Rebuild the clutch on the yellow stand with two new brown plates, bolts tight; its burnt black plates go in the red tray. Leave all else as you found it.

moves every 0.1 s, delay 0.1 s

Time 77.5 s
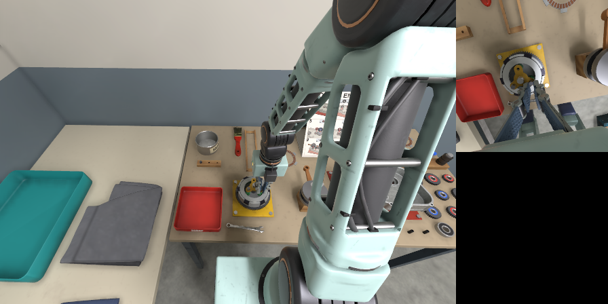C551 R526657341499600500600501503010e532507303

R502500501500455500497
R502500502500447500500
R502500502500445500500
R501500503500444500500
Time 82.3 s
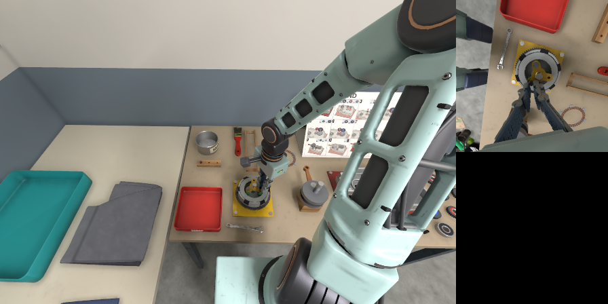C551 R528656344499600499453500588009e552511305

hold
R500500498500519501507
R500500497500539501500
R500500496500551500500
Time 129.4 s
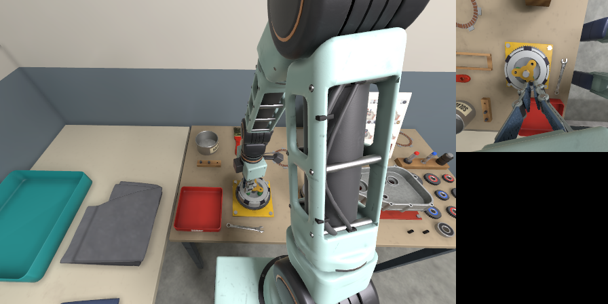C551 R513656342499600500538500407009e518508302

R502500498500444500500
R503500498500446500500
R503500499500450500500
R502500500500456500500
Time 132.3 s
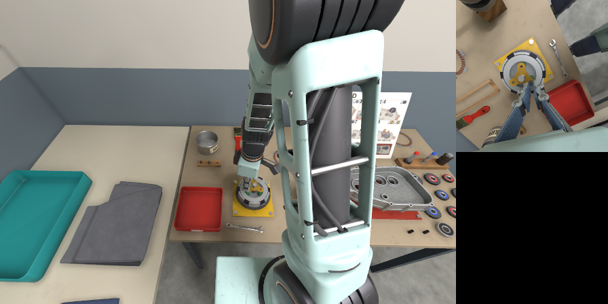C551 R513656343499600500488500401009e515509302

R500500496500445500500
R501500497500445500500
R502500497500445500500
R502500498500444500500
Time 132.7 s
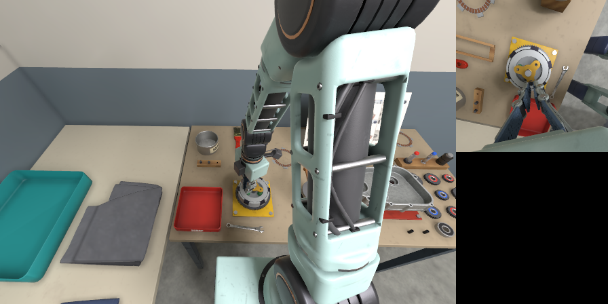C551 R514656342499600500556500417009e519508303

R503500498500445500500
R503500499500449500500
R502500500500456500500
R501500500500474500500
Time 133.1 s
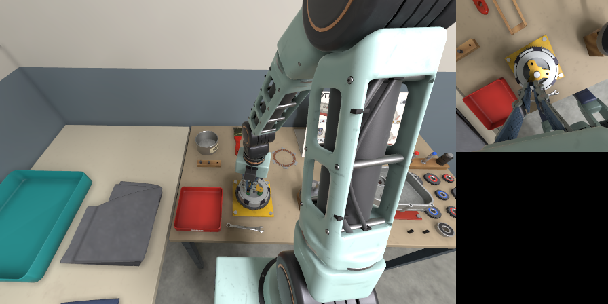C551 R515656341499600500598501482009e526508303

hold
hold
hold
R498500501500519500507
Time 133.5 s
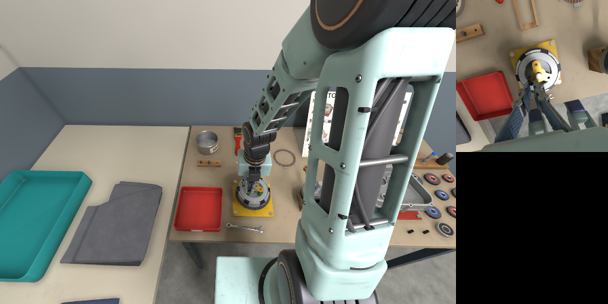C551 R515656341499600500600501497009e528508303

R497500501500539500500
R496500502500550500500
R497500502500556500500
R498500502500558500500
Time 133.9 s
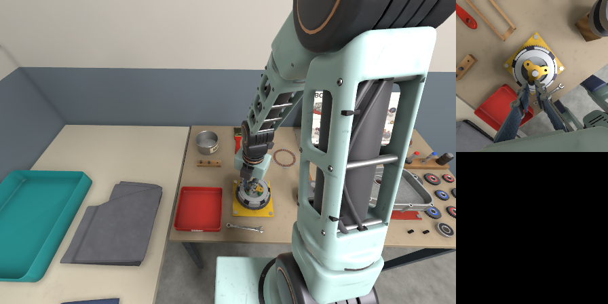C551 R514656342499600500582500442016e524508303

R498500503500558500500
R499500503500559500500
R499500503500557500500
R500500504500558500500
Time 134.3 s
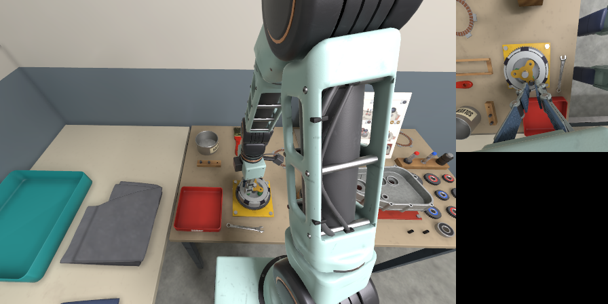C551 R513656343499600500507500400016e516508302

R501500504500554500500e490502500
R501500502500533500500e496501500
R501500500500511500500
hold
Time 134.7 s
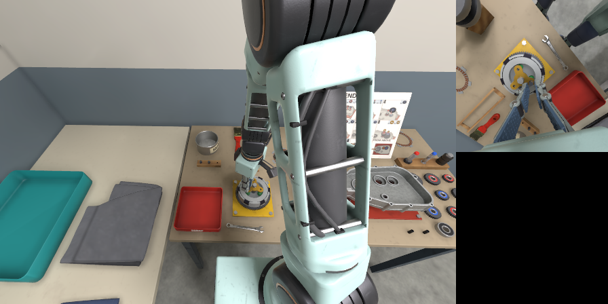C551 R514656344499600500448499415016e512509302

hold
R499500500500494500492
R499500499500486500500
R500500499500470500500
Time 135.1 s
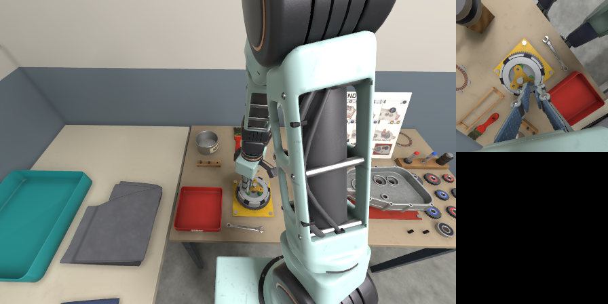C551 R513656344499600500453499412010e512509302

R500500497500454500497
R500500496500447500500
R501500496500446500500
R502500497500444500500
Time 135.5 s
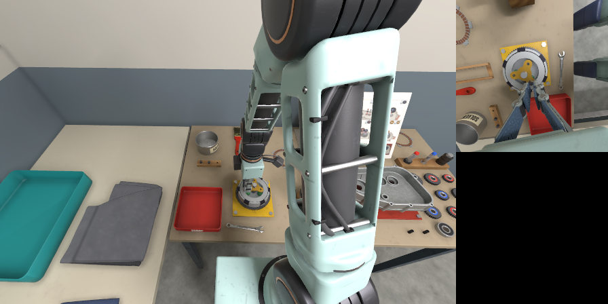C551 R513656342500600500529500404009e518508302

R502500497500445500500
R503500498500445500500
R503500499500445500500
R503500500500450500500
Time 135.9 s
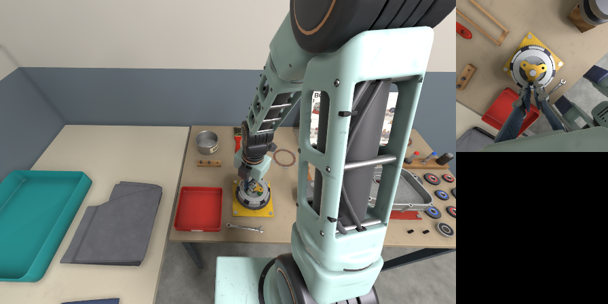C551 R514656341499600500590501457009e525508303

R503500500500456500500
R501500501500474500500
R500500501500491500500
R499500501500499500500
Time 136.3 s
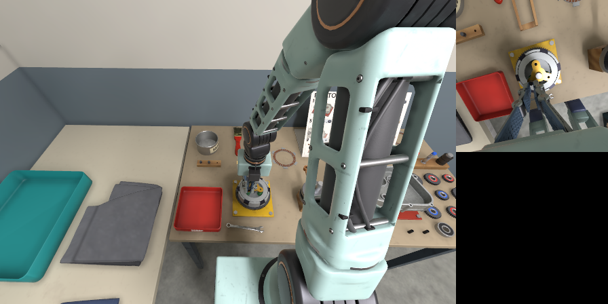C551 R515656341499600500600501497009e528508303

hold
R499500501500504500507
R498500501500519500500
R497500501500537500500
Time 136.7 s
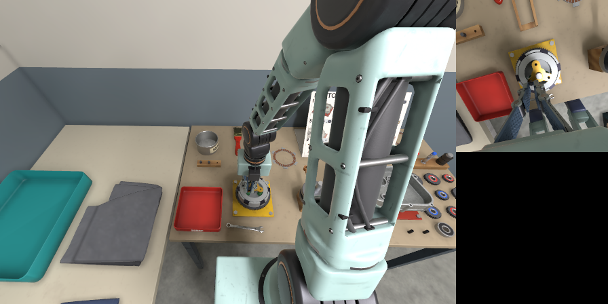C551 R515656341499600500599501486016e527508303

R497500501500550500500
R497500502500556500500
R497500503500558500500
R498500503500557500500
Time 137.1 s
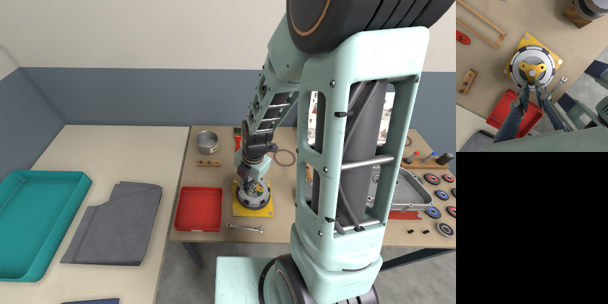C551 R514656342499600500567500425016e522508303

R499500503500557500500
R499500503500558500500
R500500503500558500500
R501500503500553500500
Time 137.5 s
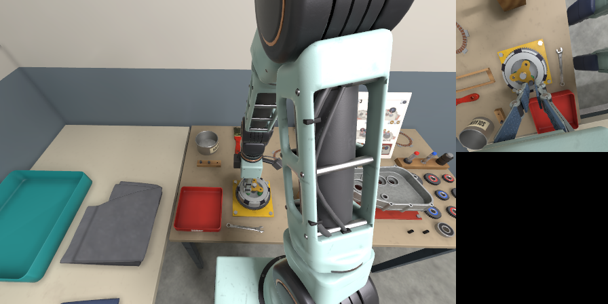C551 R513656343499600500475500403016e513509302

R501500502500534500500
hold
hold
hold
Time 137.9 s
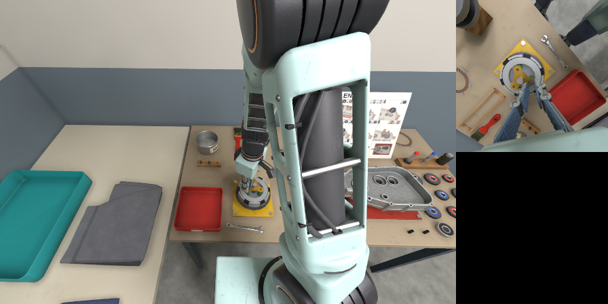C551 R514656344499600500447499415016e511509301

R500500500500494500484
R499499499500486500500
R499499498500470500500
R499499497500455500500
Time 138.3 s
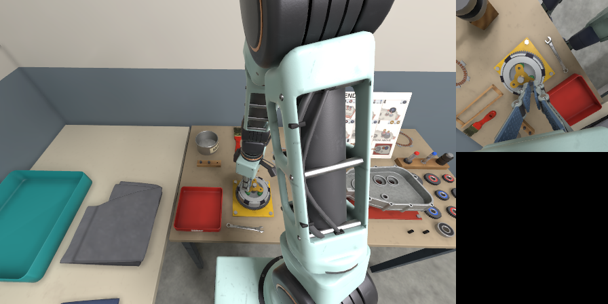C551 R513656344499600500461500408010e511509301

R500499496500447500500
R501499496500445500500
R501499497500444500500
R502499497500444500500e520498502
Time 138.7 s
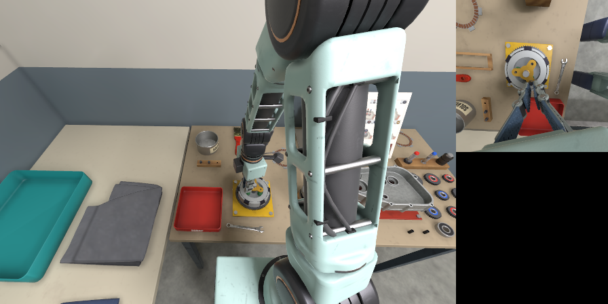C551 R513656342499600500548500412009e519508302

R502499498500444500500
R503499498500446500500
R503499499500450500500
R503499500500457500500
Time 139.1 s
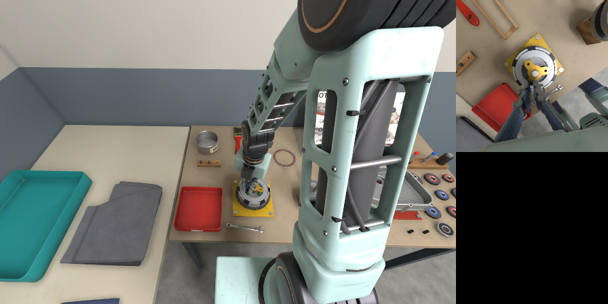C551 R515656341499600500594501466009e525507302

R501500500500475500500
R500501500500491500500
hold
hold
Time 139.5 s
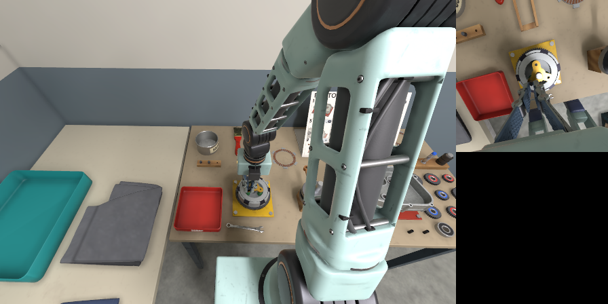C551 R515656341499600499600501498009e528507303

R500492500
R498483502
R493476509
R487476519
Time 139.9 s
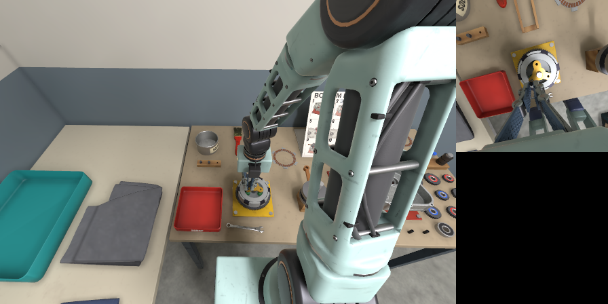C551 R514649343499600500600501497009e528505298

R480488530
R475502537
R473513540
R473518539
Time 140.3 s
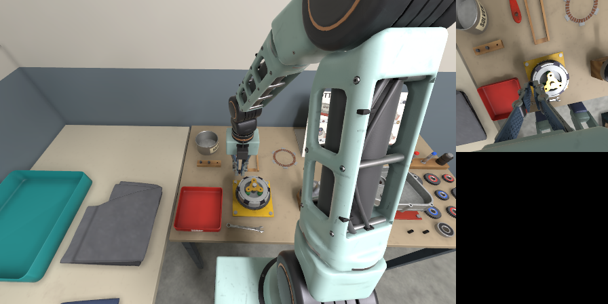C551 R505647355499600499600501497009e526508303

R474520537
R474521537
R475522537
R476524536
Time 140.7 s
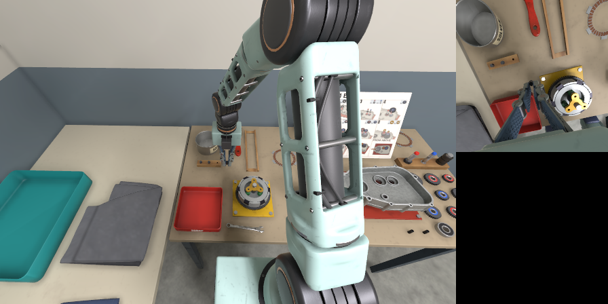C551 R494656372499600499600501497009e520518318

R478528532
R481530527
R488527518
R494521509
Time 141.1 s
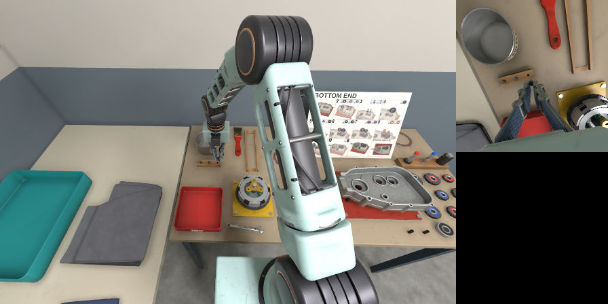C551 R485668385499600498600501497009e513533331

R499512503
hold
R500500500
hold
